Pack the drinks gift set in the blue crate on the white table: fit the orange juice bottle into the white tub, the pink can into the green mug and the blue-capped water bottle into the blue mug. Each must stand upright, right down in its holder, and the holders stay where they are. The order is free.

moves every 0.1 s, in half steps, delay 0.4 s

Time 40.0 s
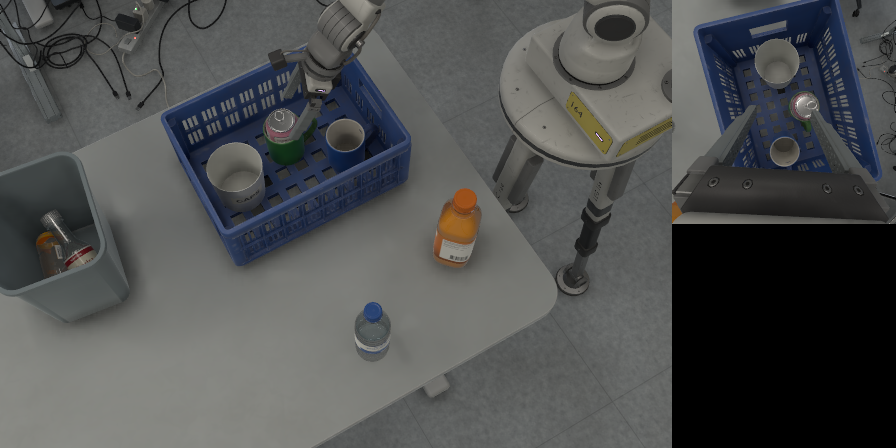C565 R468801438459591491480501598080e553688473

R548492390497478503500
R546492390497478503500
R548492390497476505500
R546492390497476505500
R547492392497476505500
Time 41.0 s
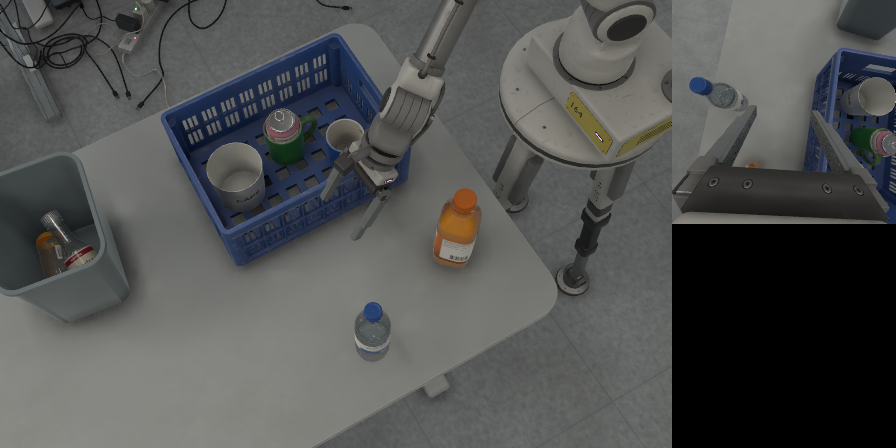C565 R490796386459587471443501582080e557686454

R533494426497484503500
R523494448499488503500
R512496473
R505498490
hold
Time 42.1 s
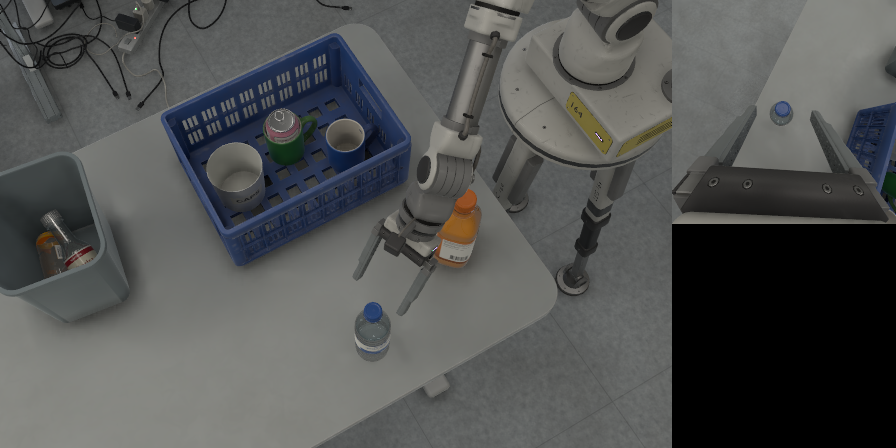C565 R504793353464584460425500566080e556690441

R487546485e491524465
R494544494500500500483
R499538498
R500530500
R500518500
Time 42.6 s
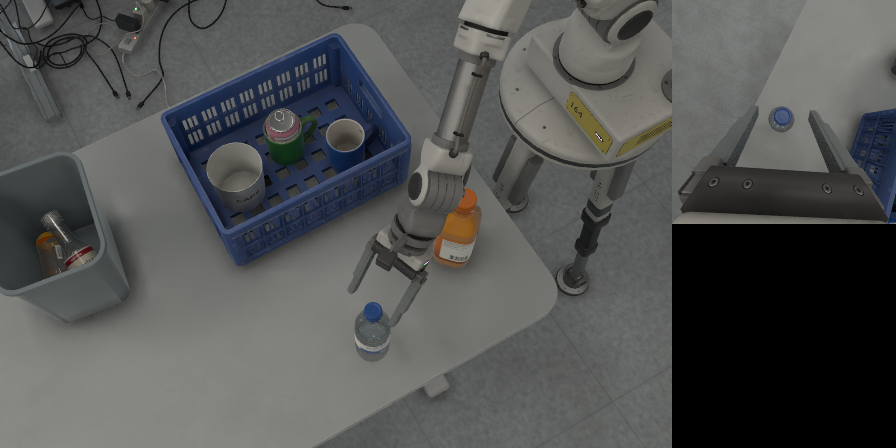C565 R501801349464584460425500566069e553694437

R500506500
hold
hold
R500500500500500500460
R500500500500500500460
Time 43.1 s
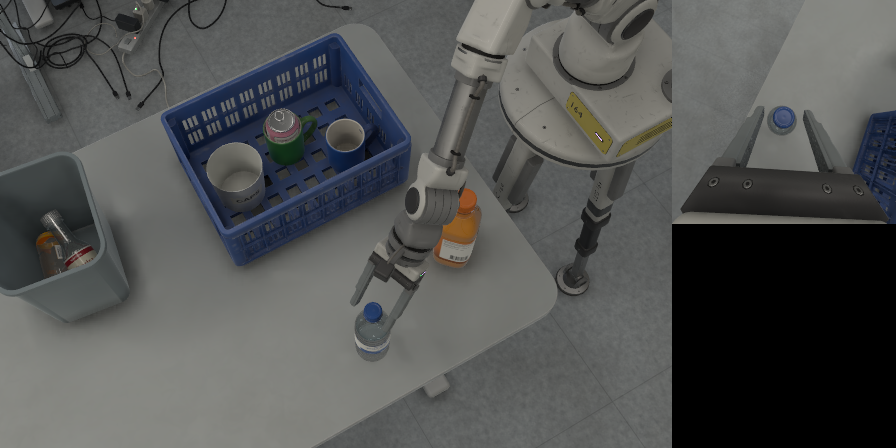C565 R501808348464584460425500566058e553698431

R500500500500500500460
R500500500500500500461
hold
hold
R498490501
R498474501
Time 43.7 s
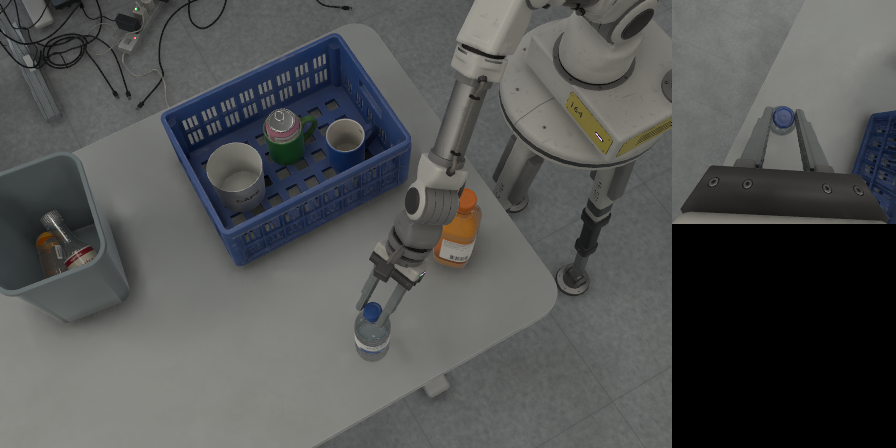C565 R501808348464584460425500566031e553698431

R500446500498500501500
R502418499
R502396506
R502382512
R506382525
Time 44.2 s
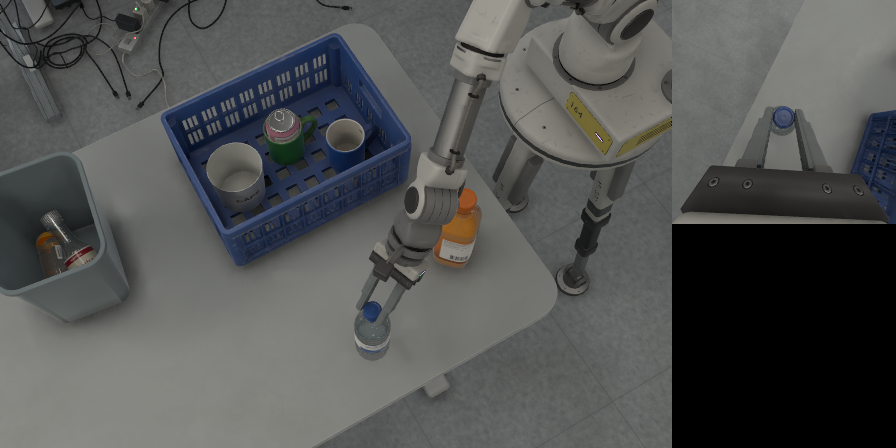C565 R500807349464584460425500566030e552697432

R512390538
R515402558500504500500
R520412573500514500500
R521428590500524500500
R525444601500532500500
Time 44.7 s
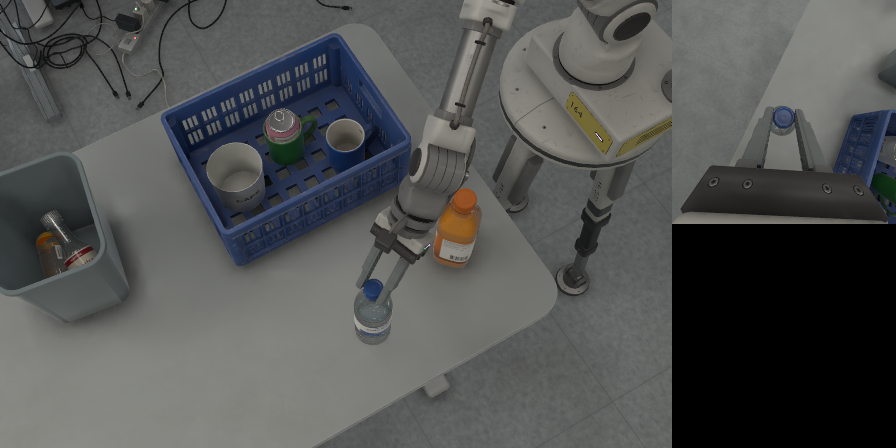C565 R501780352464584459425500566030e558687449

R525464610502534499500
R527476613502534499500
R525486610500530500500
R523492602500526500500
R519496578500520500500
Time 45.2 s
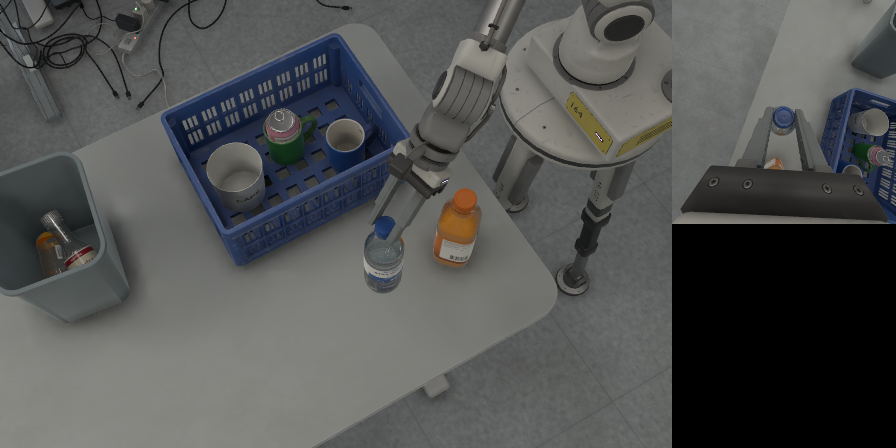C565 R506763370458584464435500576030e574676460

R512498549502512499500
R507498527500508500500e520498508
R504498520
R505496515498504501500
R504496513
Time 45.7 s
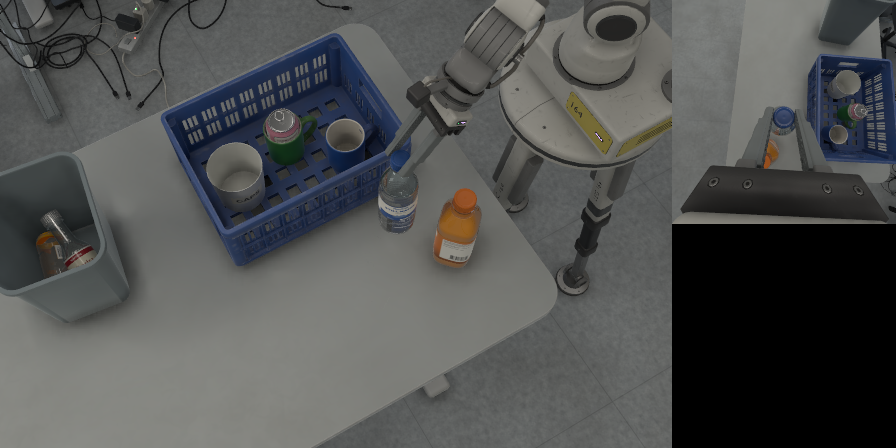C565 R512759396451584476456500590030e603670462

R500498506
hold
hold
R492498515500502500500
R484498535500506500500
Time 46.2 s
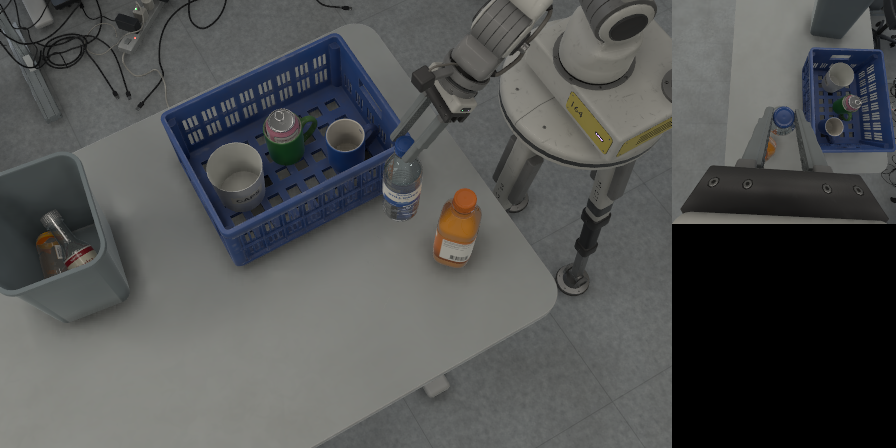C565 R513759400450584477459500591030e605670464

R474498555500508500500e497500518
R468496569500510500500e495500525
R460498585501512502500e494500527
R451498602501516502500e492502526
R447500608501518502500e488502523
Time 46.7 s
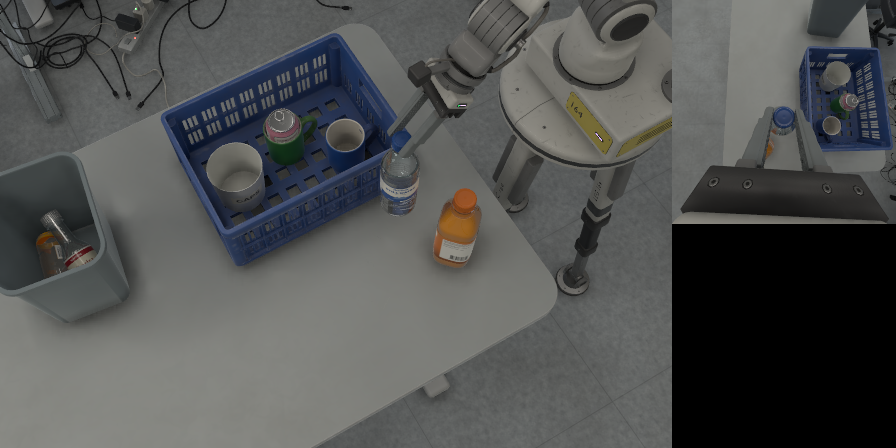C565 R512759403450584478461500592030e605670464

R444504611500522500500e484502516
R452510598500520500500e480502511
R464514575502516499500e481502506
R476516554503510501500e482502504
R479514547501508502500e484502501
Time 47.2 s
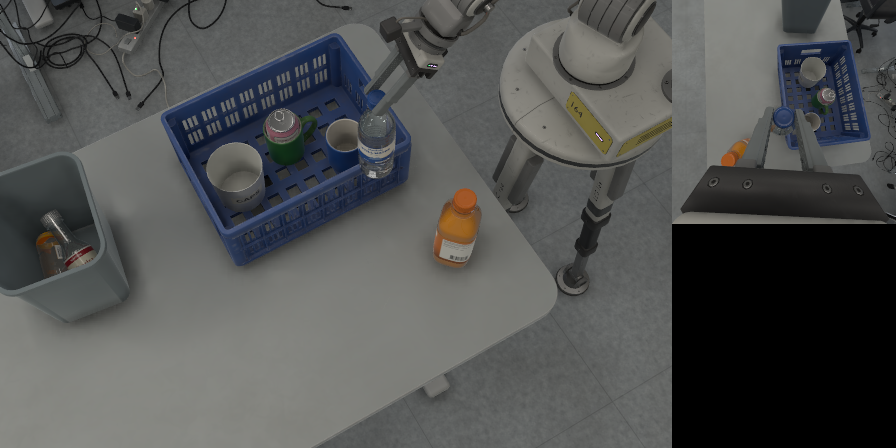C565 R502760424448584484471500596030e603670470

R479516545500508500500e482502504
R482520535e480504502
R487524523e478504505
R491526518
R493528517
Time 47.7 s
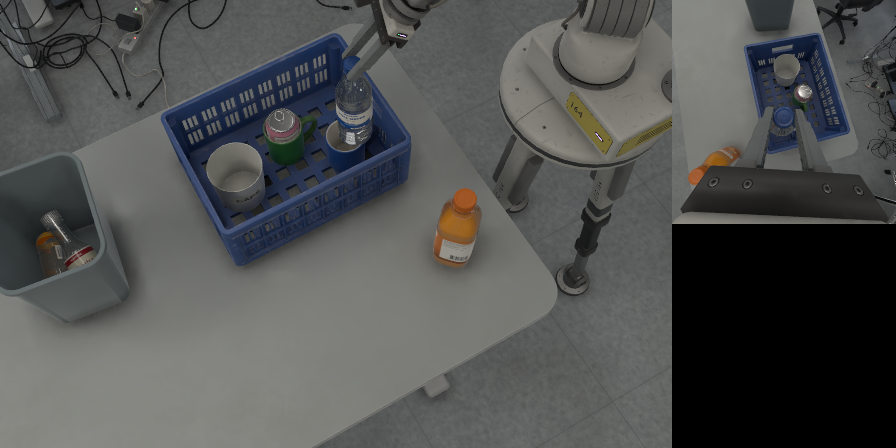C565 R493763441446584491482500598030e599670472

R490528516
R492528515
R495532510
R498542507e466508519
R500546500e465510514
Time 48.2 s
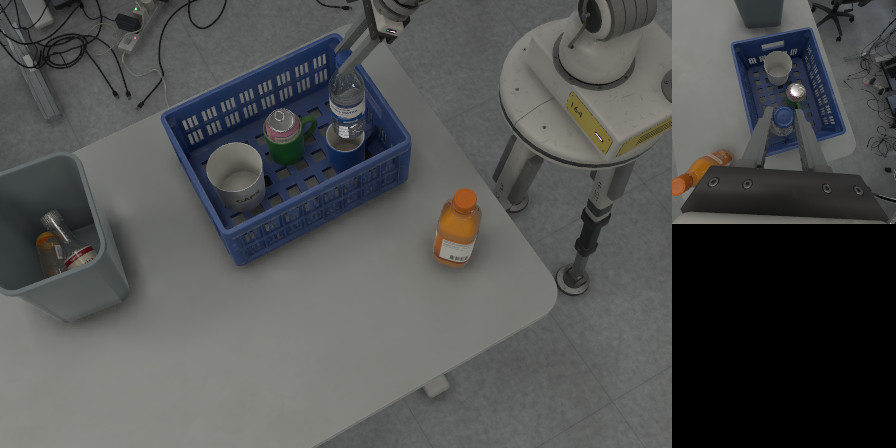C565 R490769448446584492484500599030e594671475

R500542500
R502538499
R500542500
R500548500e462510493
R500554500e458512493
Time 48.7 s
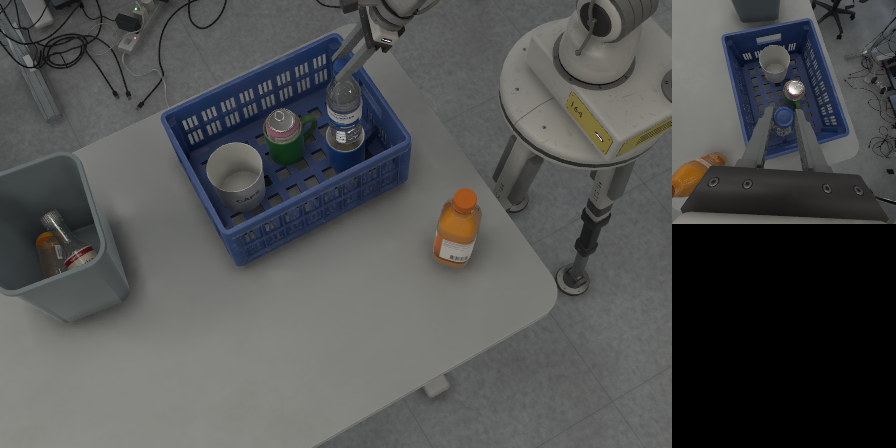C565 R489779450447584492484500599030e586673480

R503554501e454516496
R502554499e453520509
R502552499e450528533
R501544502
R503532501
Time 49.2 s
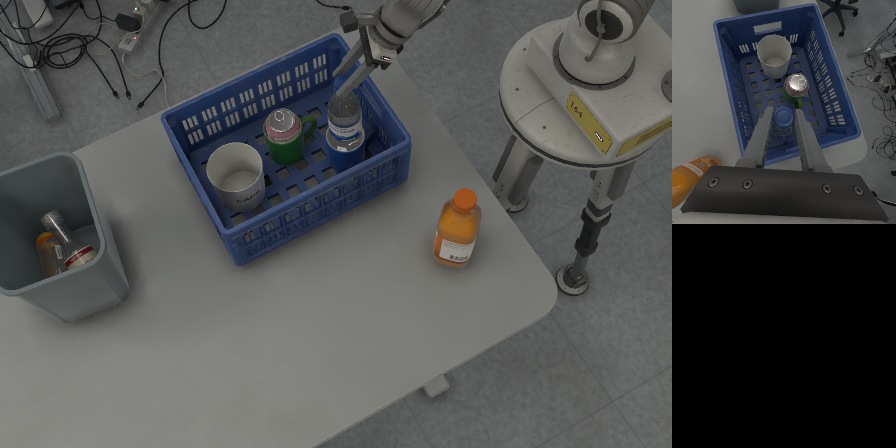C565 R489791450446584492484500599030e577675478

R502516499
R502506499
R500502500500500500500
R500502500
hold
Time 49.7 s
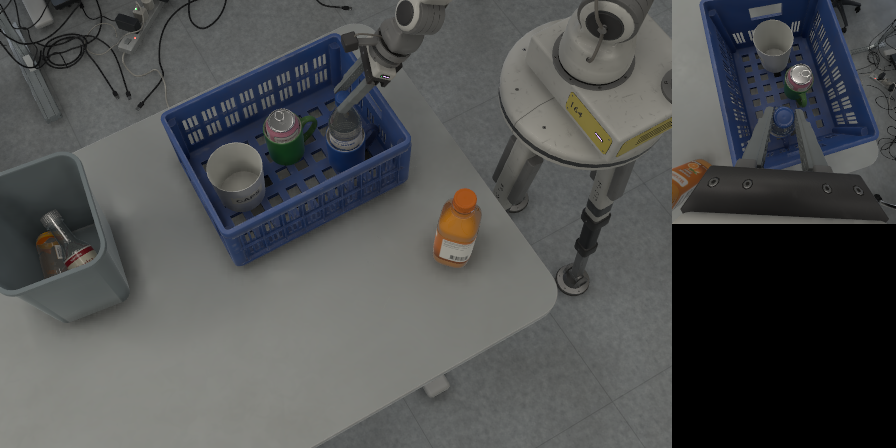C565 R489803450446584492484500599030e565682486

hold
R500504500500500500528
hold
hold
R500498500
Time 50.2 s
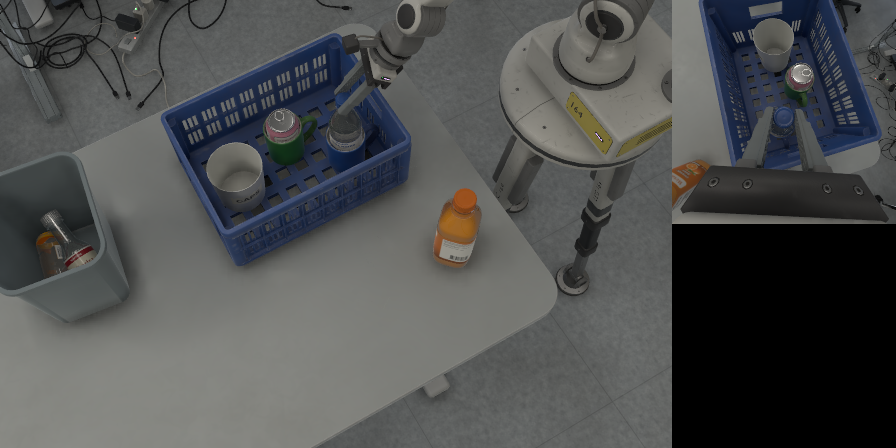C565 R489803450446584492484500599030e565682486

hold
hold
hold
R504482501500500500507e516490499
R508462499500500500522e537478492
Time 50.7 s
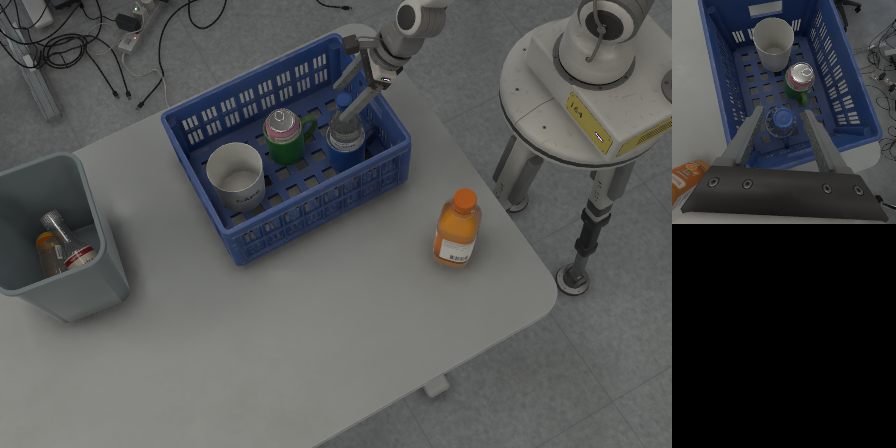C565 R489804450446584492484500599058e565682486

R518438490e565466481
R527428472e577466477
R539444439e559474468
R549474410499502498500e526484462
R556494395e507492458
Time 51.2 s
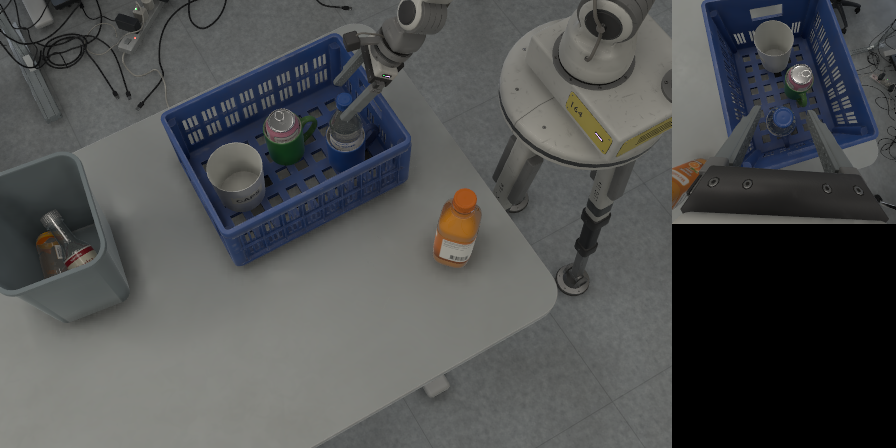C565 R490799450446584492484500599080e571679485

R563498397e503494459
R572500405e508494460
R578500409e509496463
R585500420e514496466
R592498426e517496467
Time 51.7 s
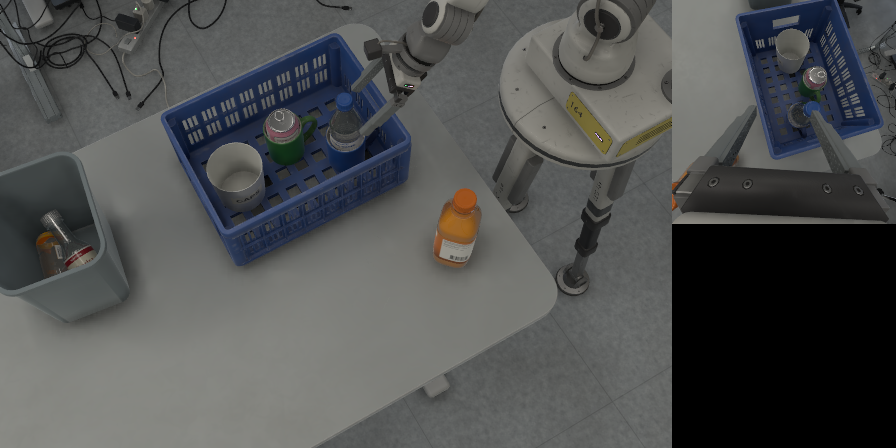C565 R499790434446584492485500599080e579675477

R597498430500502500500e519494467
R602500437e517496469
R600500446e518496473
R595500456e516498478
R578500468e509498482
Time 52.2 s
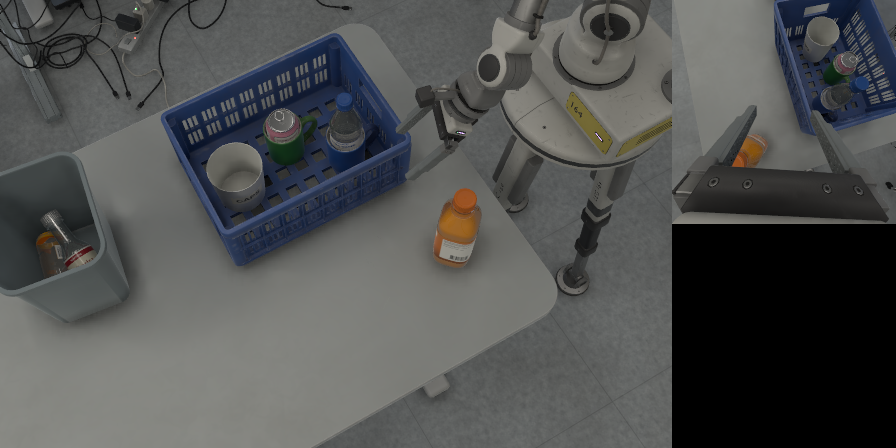C565 R519789413446584492485500599080e582673468

R556500478e503500489
R526500489e500500494
hold
R500500500
hold
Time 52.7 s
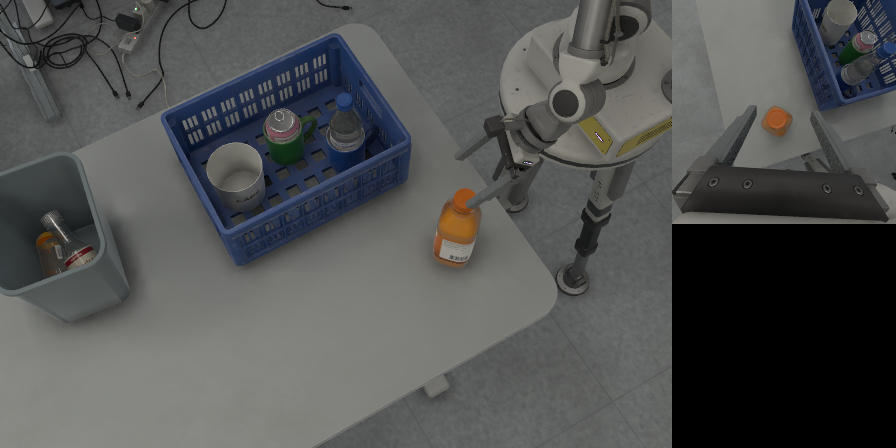C565 R544789400446584493486500599080e586672461

hold
R491508499
R482518497
R475534495e418526489
R473544496500500500493e399536487
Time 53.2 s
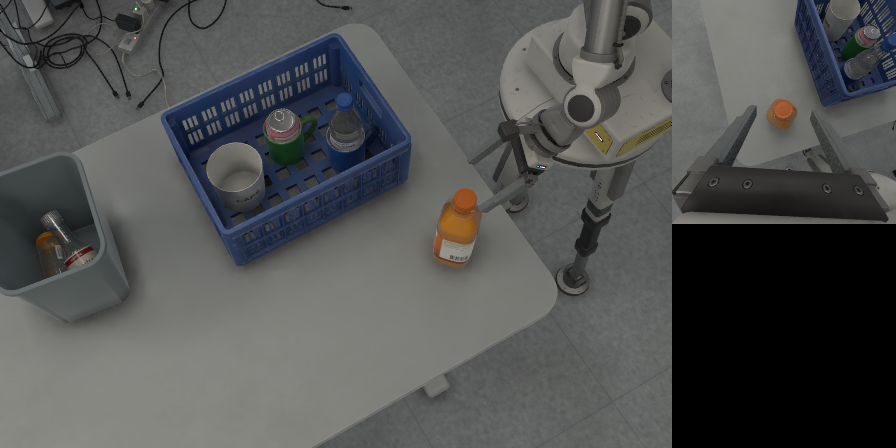C565 R546789399446584493486500599080e587672461

R480548498e398544485
R491546499500500500492e411544485
R500538500e432540486
R500530500e450532489
R500518500
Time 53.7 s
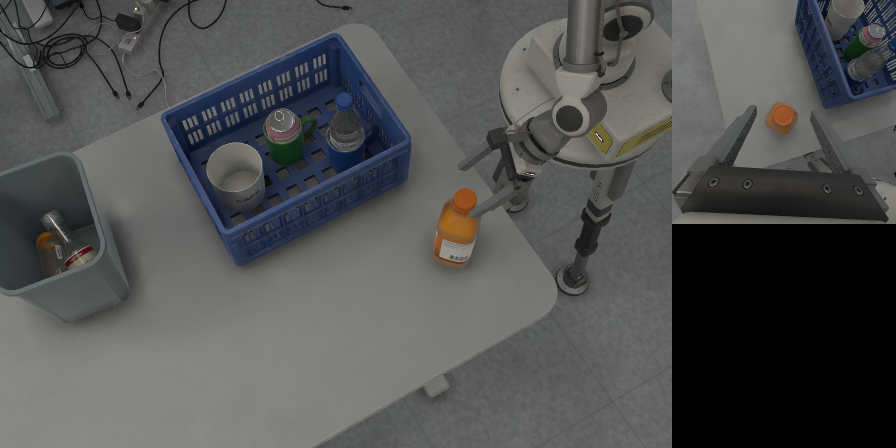C565 R541796398446584493486500599073e568679458

hold
hold
hold
R500500500500500500460
R500500500500500500460
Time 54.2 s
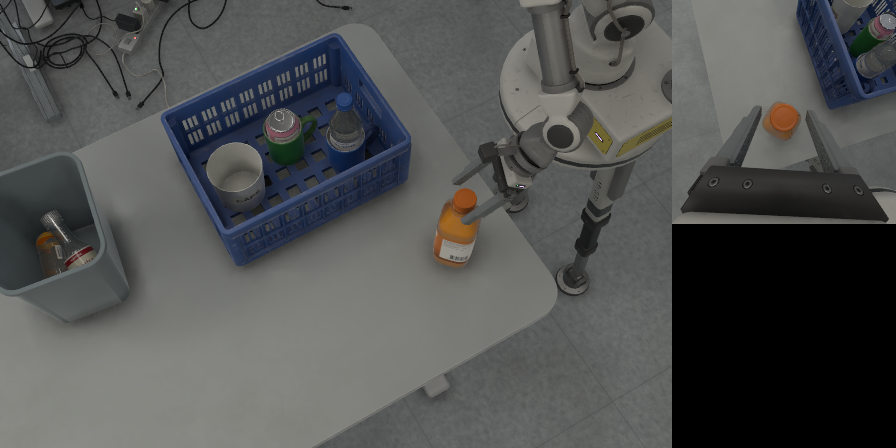C565 R541804398446584493486500599066e557686456

R500500500500500500460
R500500500500500500460
R500500500500500500490
R500500500500500500490
R500498500500500500490
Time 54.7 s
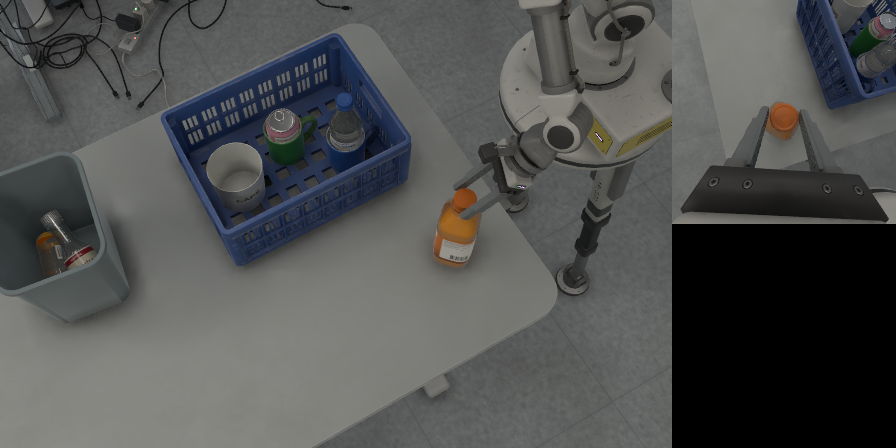C565 R541804398446584493486500599040e557686456

R500484500
R500464500
R500430500
R500400500
R494386502e596450569
R487386504e555476577
R469390508e508500584
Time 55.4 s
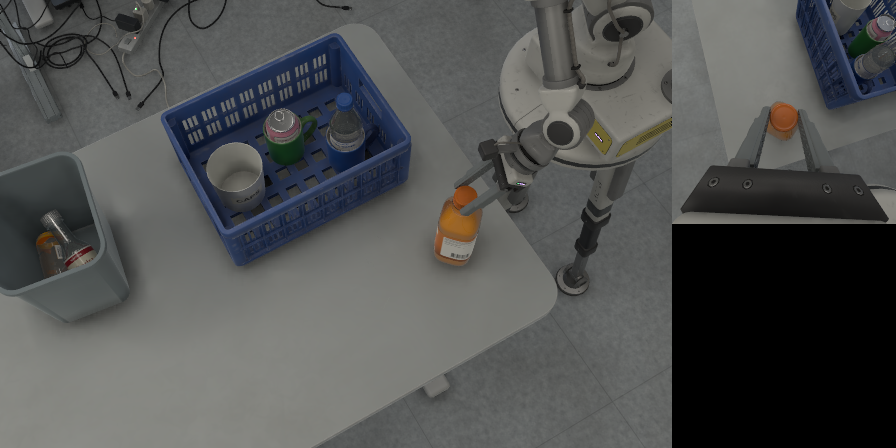C565 R541798398447584493486500599040e562682460

R456390512e482516586
R437402521e471524579
R422414525e470528569
R409436530498498501500
R401448530498496501500
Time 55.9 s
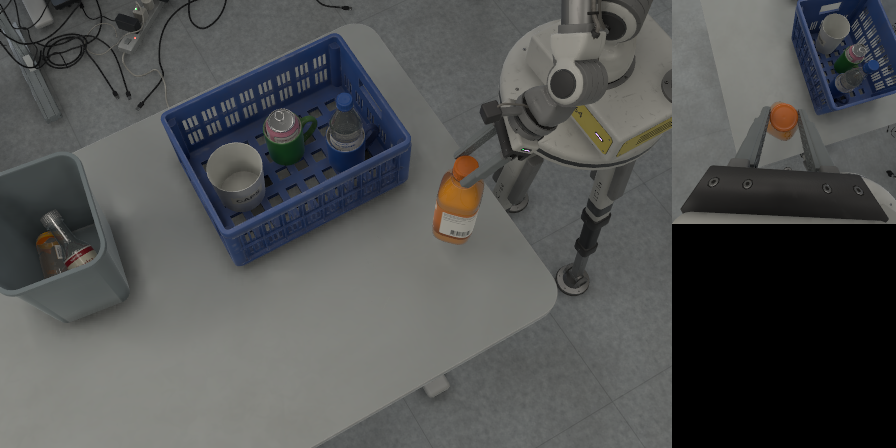C565 R537774399447584493486500599040e574676475

R397464532501496502500
R393474533501498502500e469526527
R393486533501498502500e463530523
R391492534
R391494534499496503500
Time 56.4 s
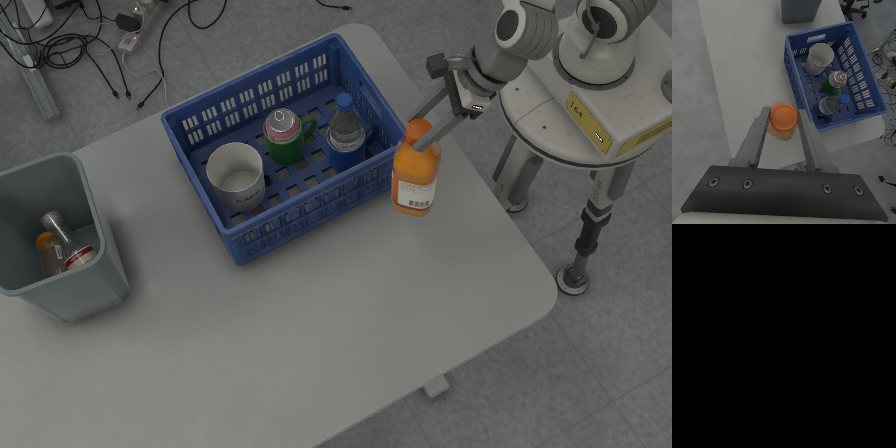C565 R516757406447585491484500599040e567683492

R391494534
R403494532
R416494527500498500500
R439494518
R459494511
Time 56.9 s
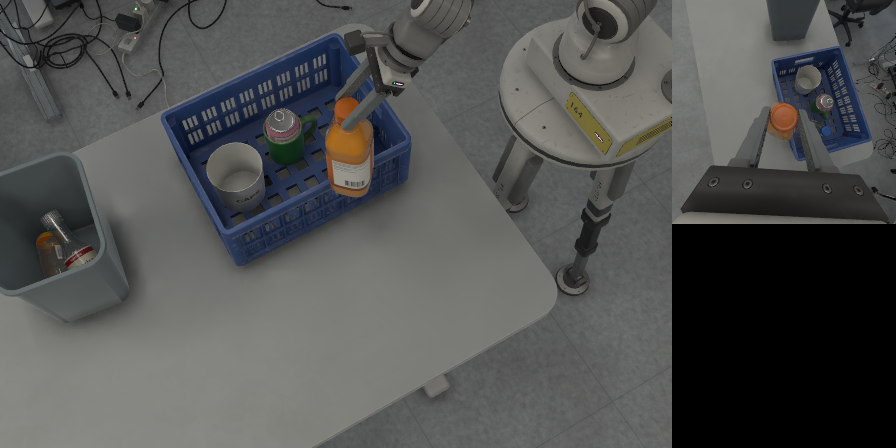C565 R489755414447584490482500598040e558690497

R479492507
R489492504
hold
R500494500
hold
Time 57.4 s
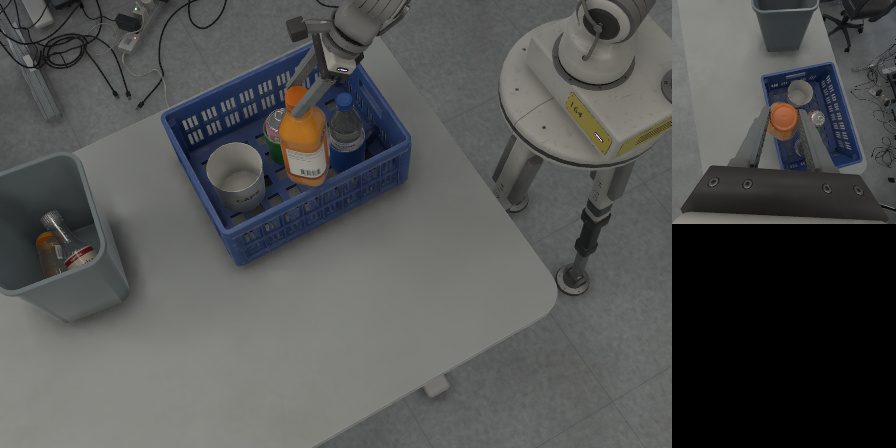C565 R471755420447584490481500598040e550697499

hold
R502494499501500502500
hold
hold
hold
R487496506
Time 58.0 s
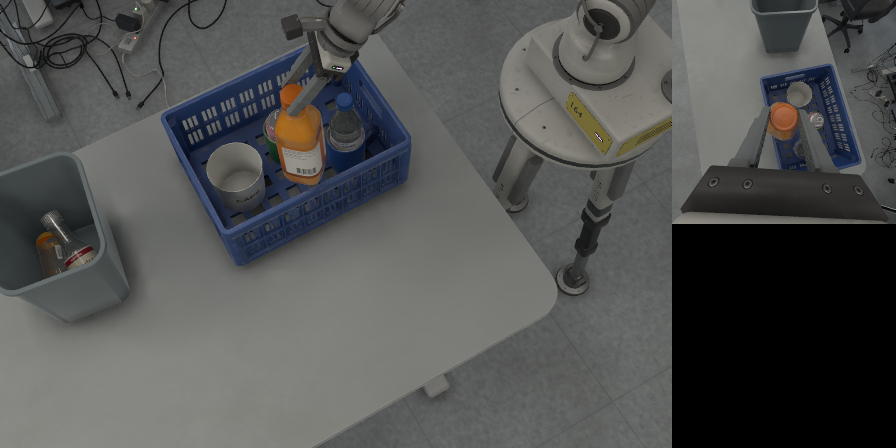C565 R470755420447584490481500598040e549697499

R466496513
R435496521
R414498526499498503500
R401502530
R395510534499498503500
R397524534501498502500
